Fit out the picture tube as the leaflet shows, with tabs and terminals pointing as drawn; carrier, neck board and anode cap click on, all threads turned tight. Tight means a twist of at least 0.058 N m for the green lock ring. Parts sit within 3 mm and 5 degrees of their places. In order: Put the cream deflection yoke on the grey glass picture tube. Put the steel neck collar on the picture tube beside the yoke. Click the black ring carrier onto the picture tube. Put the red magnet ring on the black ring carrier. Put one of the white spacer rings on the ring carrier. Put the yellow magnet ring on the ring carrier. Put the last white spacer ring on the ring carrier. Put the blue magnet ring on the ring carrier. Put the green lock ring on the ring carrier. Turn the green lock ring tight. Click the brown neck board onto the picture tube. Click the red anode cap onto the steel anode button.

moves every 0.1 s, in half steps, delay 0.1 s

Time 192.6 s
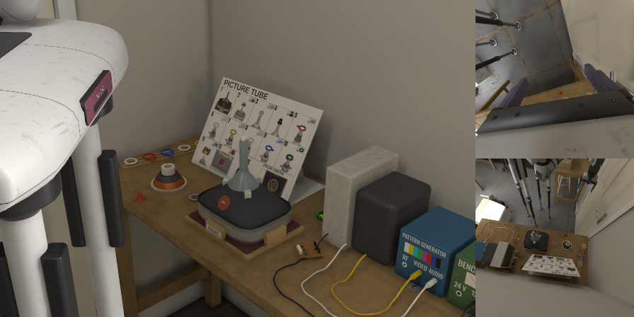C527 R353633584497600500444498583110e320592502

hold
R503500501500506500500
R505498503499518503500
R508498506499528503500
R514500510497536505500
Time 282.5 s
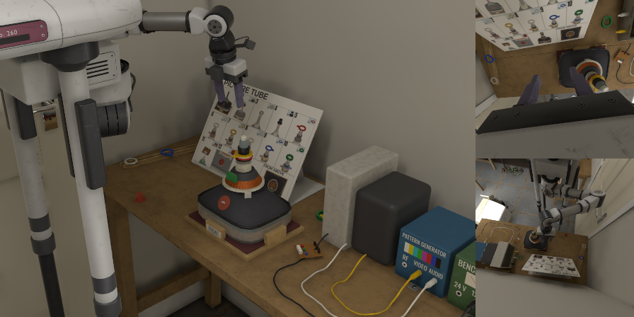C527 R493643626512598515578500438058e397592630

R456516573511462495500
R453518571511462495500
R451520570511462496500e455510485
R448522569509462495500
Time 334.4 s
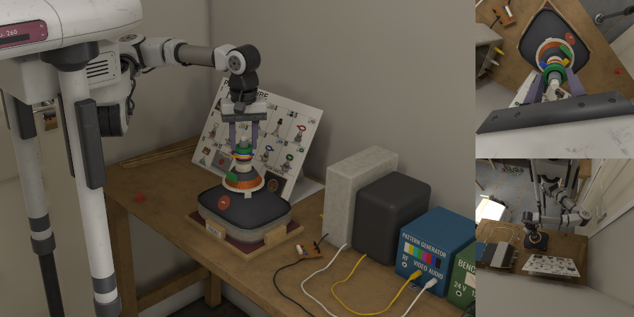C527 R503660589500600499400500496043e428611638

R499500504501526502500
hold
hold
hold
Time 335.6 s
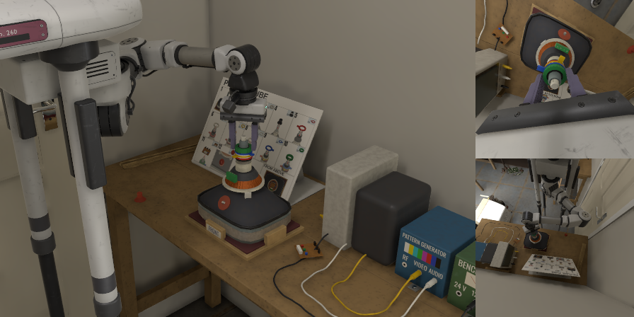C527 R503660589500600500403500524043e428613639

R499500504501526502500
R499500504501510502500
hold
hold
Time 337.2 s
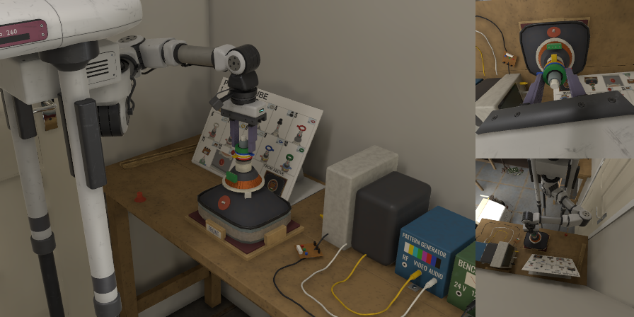C527 R503660589500600499422501563043e428612638

R499500504503516501500
R499500504503530501500
R499500504503526501500
hold
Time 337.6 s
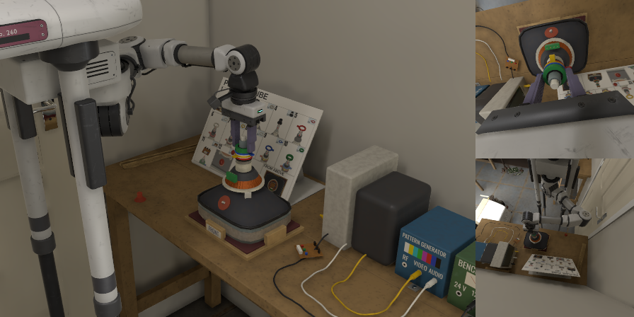C527 R503660589500600499433501574043e428612638

hold
hold
R499498504503516501500
R499498504503530501500
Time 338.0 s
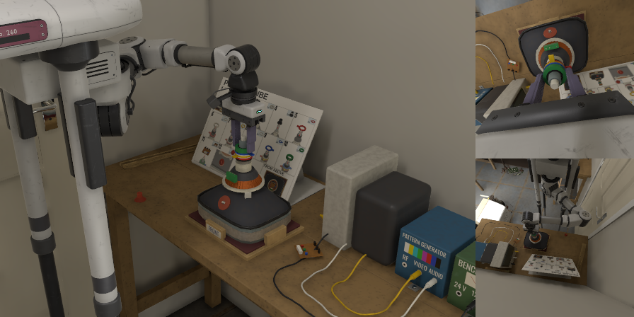C527 R503660589500600499436501576043e428613638

R499500504503526501500
hold
hold
hold
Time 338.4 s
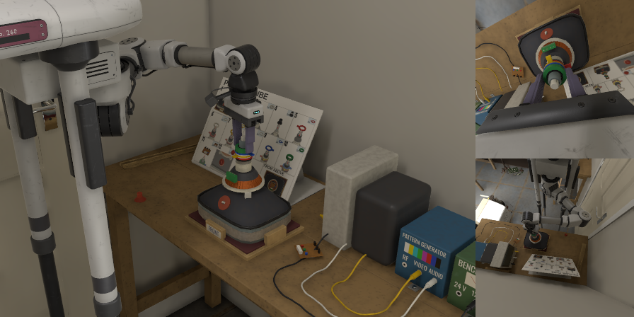C527 R503660589500600499445501584043e428613639

R499500504503516501500
R499500504503532501500
R499500504503526501500
hold
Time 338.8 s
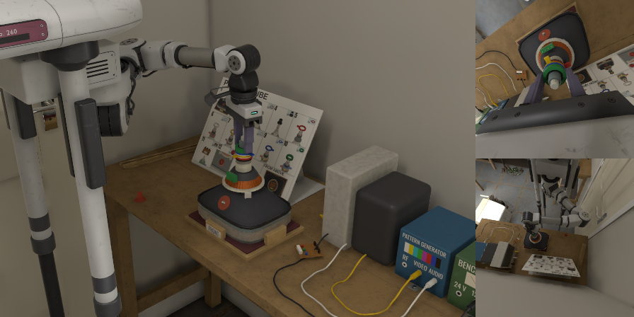C527 R503660589500600499458501591043e428614639

hold
R501498504502500499517
hold
hold
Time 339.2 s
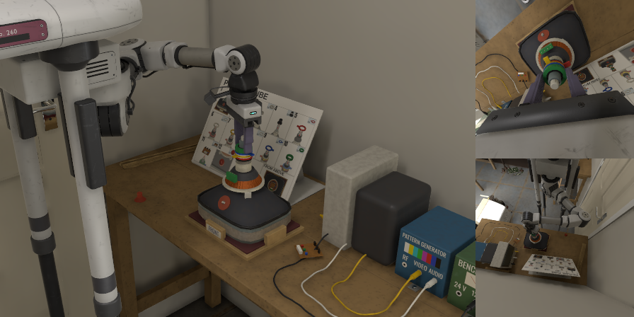C527 R503660589500600499460501591045e428614639

hold
hold
hold
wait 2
R500502500500456500500
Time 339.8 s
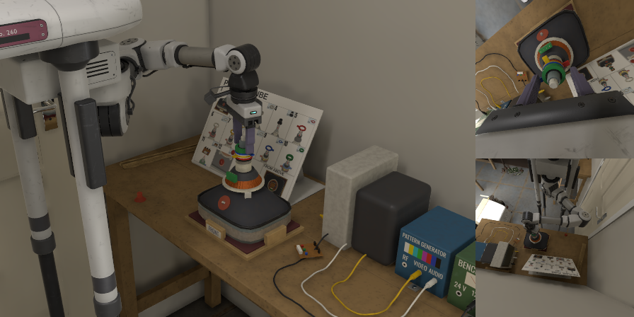C527 R503660589500600500459500591060e428613639

R500502500500412500500
R500500500500390500500
R500498500500388500500
R500500500498388501500
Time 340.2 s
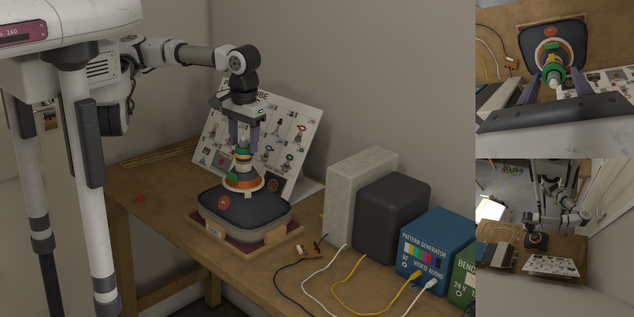C527 R504660589500600501416500555060e428609638

R499500498497388499500
R499500498499388498500
R500500500500388500500
R500500500500388500500
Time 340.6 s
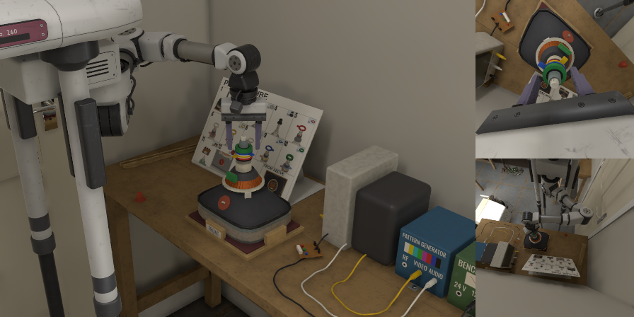C527 R503660589500600500402500480060e427604638

R500500500500388500500
R499500498500388500500
R502500499499388498500
R502500499499388498500e496476495
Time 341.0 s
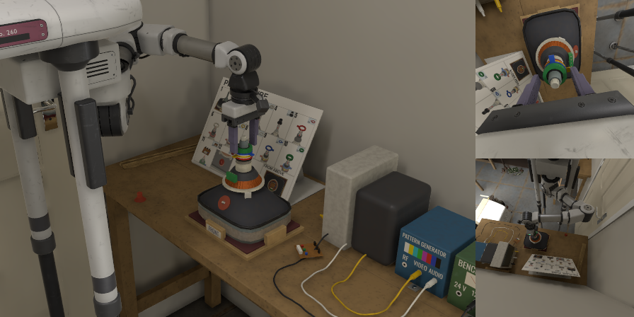C527 R503660589499600500444500417060e426598636

R500500500500388500500
R500500500500390500500
R500500500500390500500
R500500500500388500500
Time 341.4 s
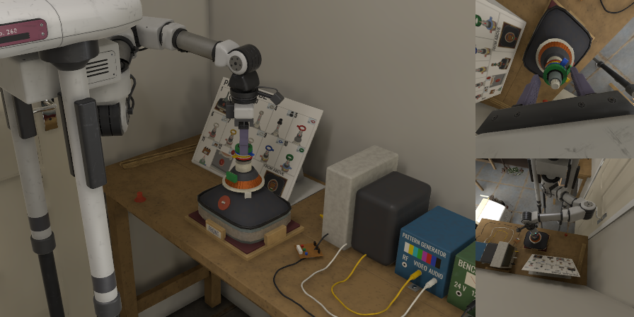C527 R504660589500600500517500402060e426592635

R500500500500394500500e498484494
R500500500499430498500
hold
R500500500500496500500
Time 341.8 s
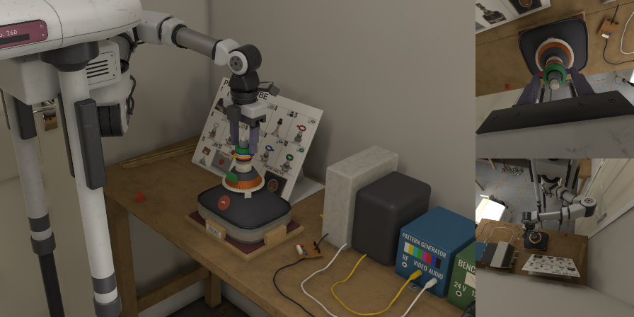C527 R503660589500600500570500429060e425589634

hold
hold
hold
R499498503500500500480
hold
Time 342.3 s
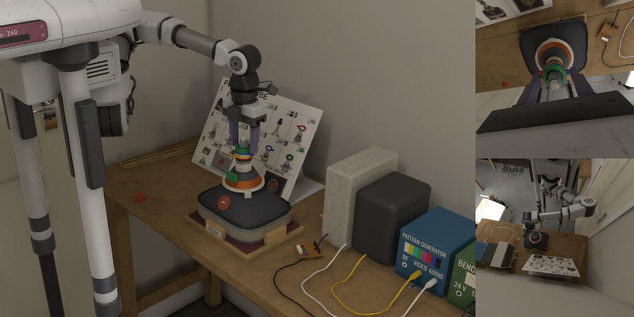C527 R503660589500600500570500429060e426589634

hold
hold
hold
hold
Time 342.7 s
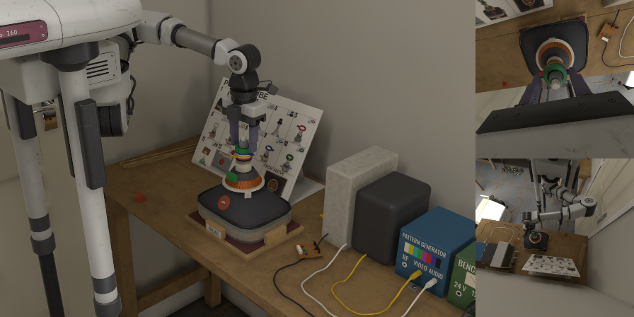C527 R504660589500600500570500429043e426589634

R498500501500504500500
R498500501500520500500
R498500501500540500495
R498500501500566500500
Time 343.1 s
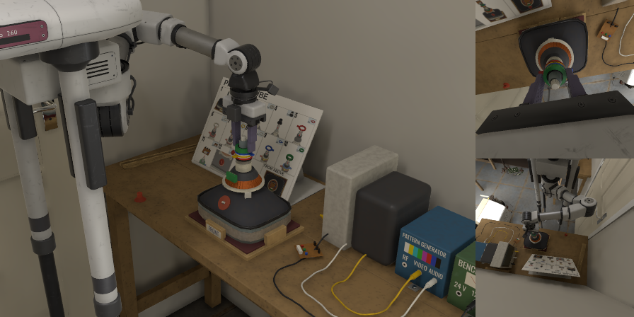C527 R504660589500600500564500423043e425591634

R498500501501586502500
R498500501503598501500e505534511
R498500501503602501500
R499500503500602500500
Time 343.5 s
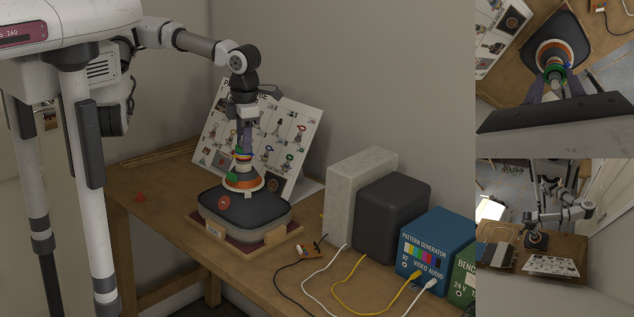C527 R504660589500600500510500401043e426597636

R499500503501602502500
R499500503503602501500
R499500503503598501500
R499500503502586499500
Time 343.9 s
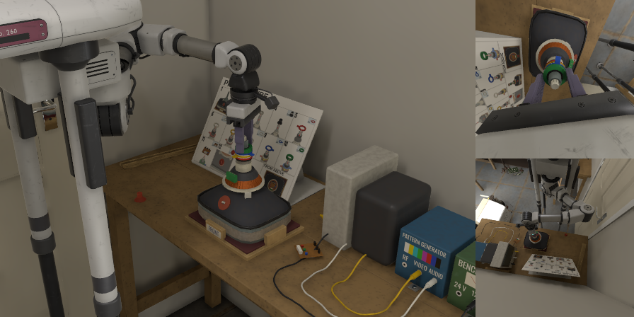C527 R504660589500600500444500417043e427602637

R499500504500568500500
R499500504500546500500
R499500504502528499500
R499500504502514499500
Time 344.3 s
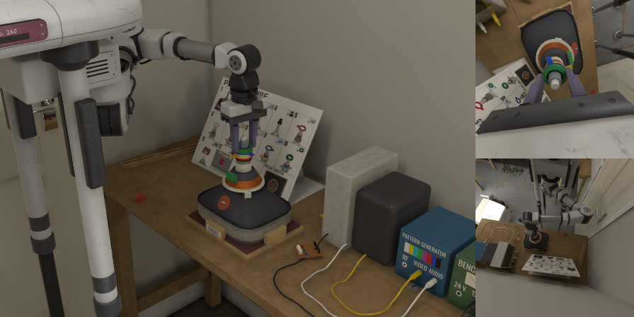C527 R504660589500600499415499447043e427604638

hold
hold
R499500504503516501500
R499500504503528501500
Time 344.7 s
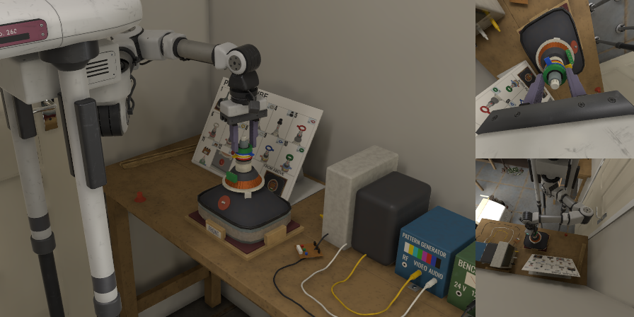C527 R503660589500600499411500454043e427605638

R499500504502524499500
hold
hold
hold
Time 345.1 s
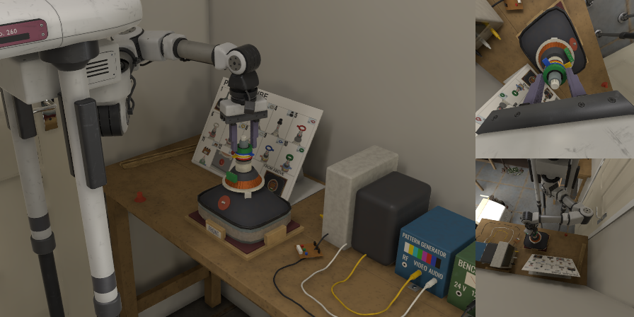C527 R503660589500600499407500463043e427605638

R499500504503502501517
hold
hold
hold
hold
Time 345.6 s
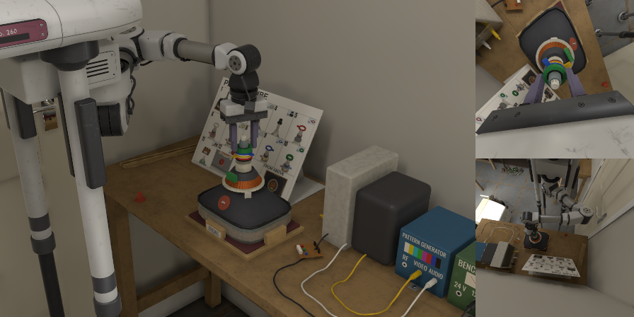C527 R503660589500600500407500463056e427605638

R500500500500500500500
hold
hold
R500474500
R500450500
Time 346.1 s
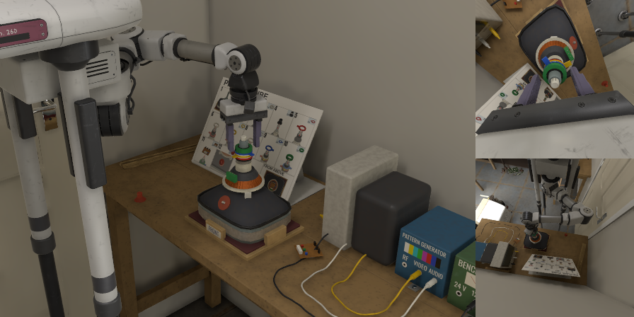C527 R503659589500600500407500463060e427604638

R500430500
R500430500
R500440500e503478495
R499454498
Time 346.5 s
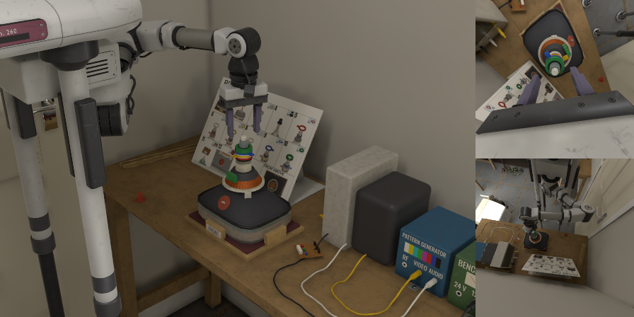C527 R503645589500600500407500463060e427598636

R500474500
R500490500
R500500500
hold
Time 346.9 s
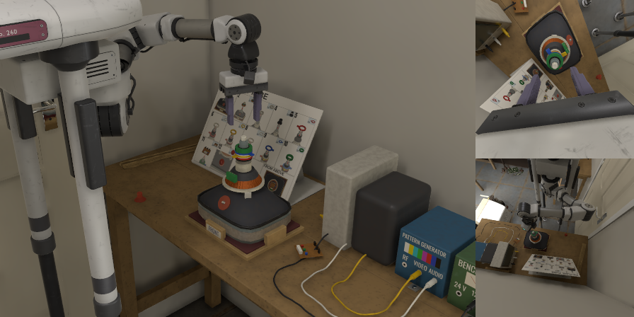C527 R503642589500600500407500463060e427597636

hold
B499498500
B495494500
B489488500
B483482500
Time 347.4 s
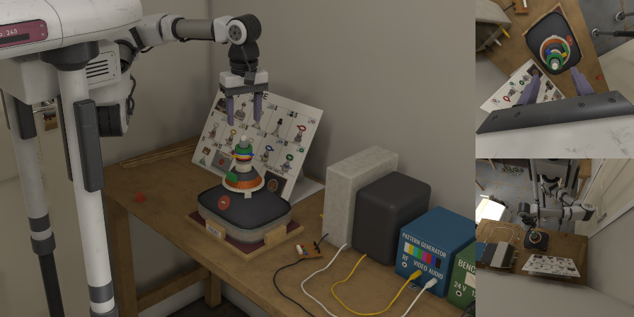C527 R504642588500600500407500463060e427597633

B478476500
B473470500
B469465499
B465461499
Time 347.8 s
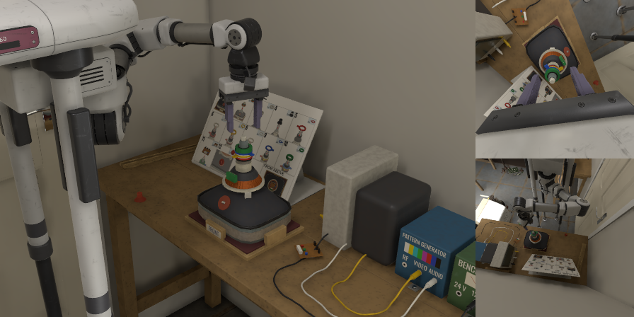C527 R503642574500600500407500463060e427597618

B463458499
B461456500
B460456500
B460456500
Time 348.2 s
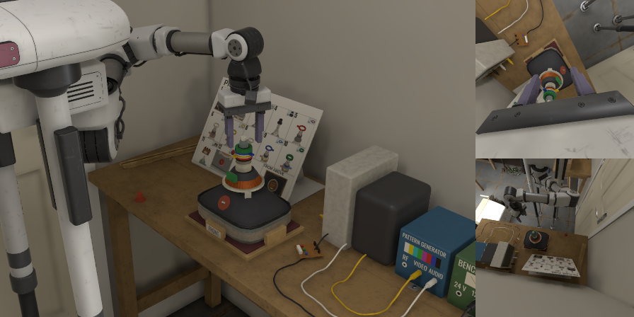C527 R504642548500600500407500463060e427597595

B460456499
B462457499
B464460499
B468464500
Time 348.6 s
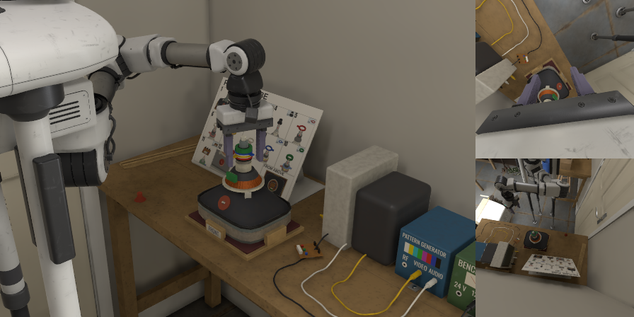C527 R504642527500600500407500464060e428597572

B472469500
B477474500
B482479499
B487485499
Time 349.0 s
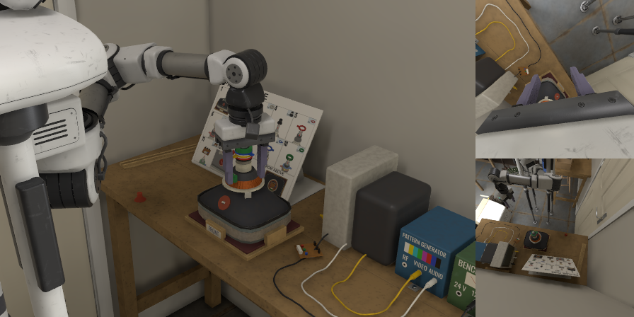C527 R504642509500600500407500464060e428597557

B493492500
hold
hold
hold
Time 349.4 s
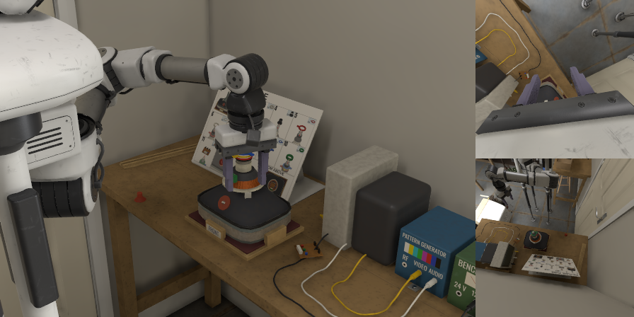C527 R503642507500600500407500464060e428597554

hold
hold
R506498506497490499500
R515500514493480498500
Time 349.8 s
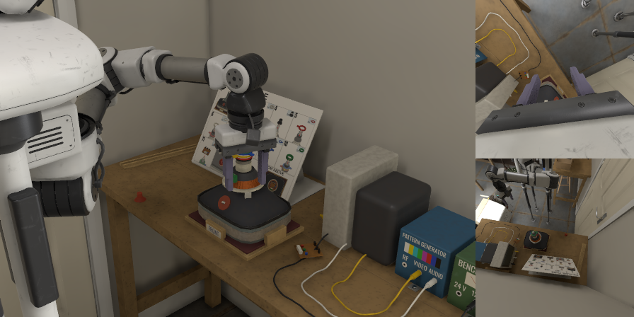C527 R504642507500600500408500462060e428597554

R525506526490470495500
R533514532489466493500
R539524538489464493500
R543534543489464493500
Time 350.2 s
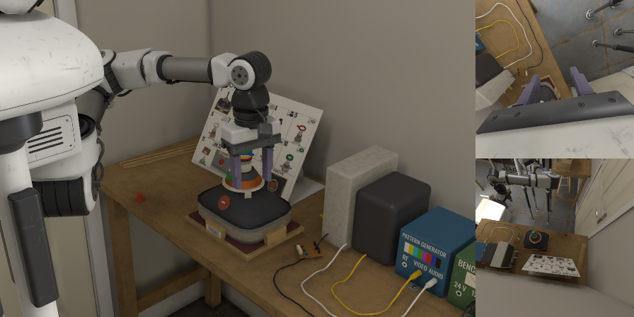C527 R510644513505600493418500442060e426600555

R544540547491464490500
R547546550491464490514
R548550552493464490500
R550554552493464490500
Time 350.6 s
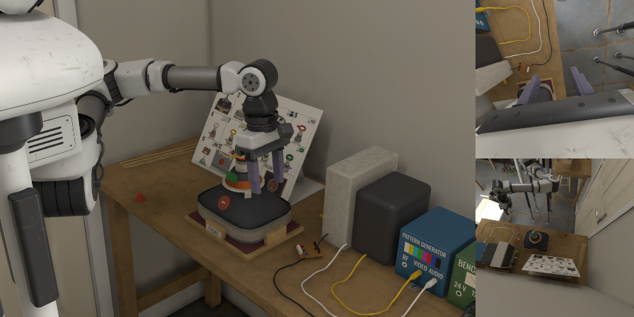C527 R518652522511599489433499426060e426607556

R550556552492464488500
R550560552492464488500
R550564553494464487500
R550566553496464487500
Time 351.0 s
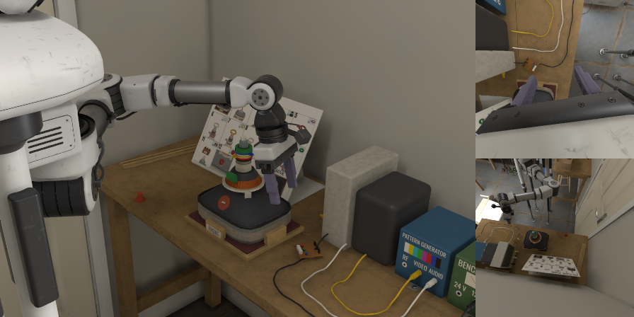C527 R528664532522597488454499411074e426615556

R548568552496464487500
R547570550498464486500
R545572549498464488500
R544576547498464488500
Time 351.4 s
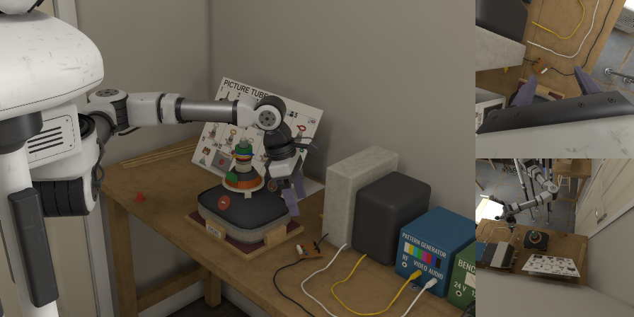C527 R538680544534594493480500402074e428624556

R539578544500464485500
R533580540500464485500e506560492
R527582533502464485500
R522582524502466487500
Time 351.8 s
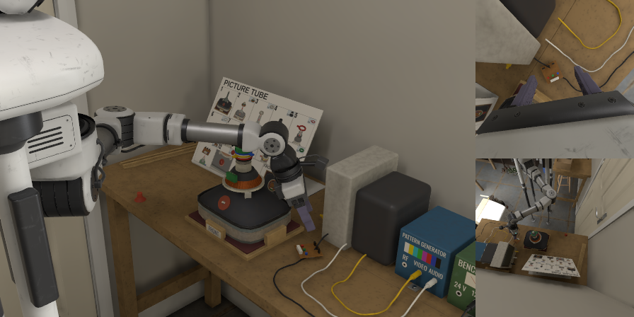C527 R545694551542591501502500400074e430635555

R516566516503474489500
R507548508502482493500
R501524504
R500510500500496500500
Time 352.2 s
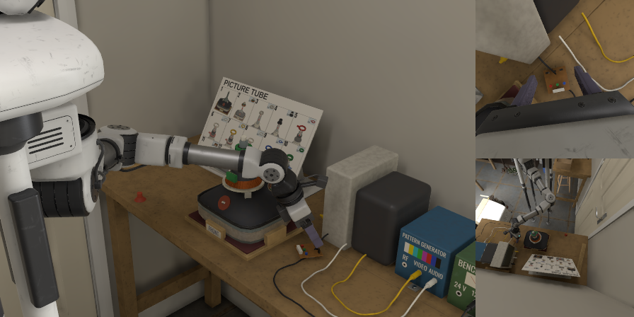C527 R547707554547588509519500402074e430642553

hold
hold
R500498500
hold
